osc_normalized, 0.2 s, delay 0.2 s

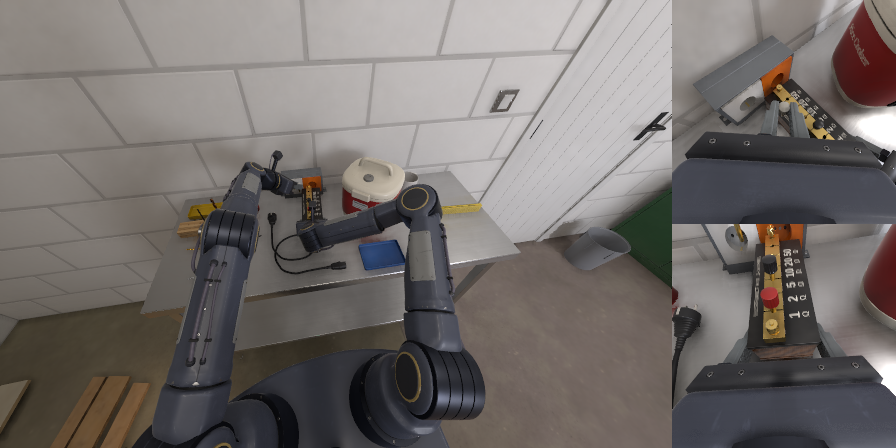R 651 -86 31, 81 -12 -57, -15 -99 0, 80. L 767 -53 128, 46 -62 -64, -80 -60 0, 15. Base. Camera 51 -21 688, 64 -17 -75, -26 -97 0

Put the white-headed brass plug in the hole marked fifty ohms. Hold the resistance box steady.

[0.001, -0.002, -0.001, 0.000, 0.000, 0.000, -0.23, 0.035, -0.076, -0.047, 0.000, 0.000, 0.000, 1.00, 0.000, 0.000, 0.000]
